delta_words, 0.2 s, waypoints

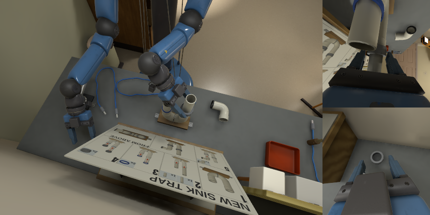R -328 695 129, 8 64 -76, -99 0 -11, 70. L 102 579 229, 63 64 -44, 58 0 82, 59. Base. Camera 767, 0 93 37, 100 0 0

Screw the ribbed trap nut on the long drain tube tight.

R right 0 L right 1 ccw 18 close 16 B500500500
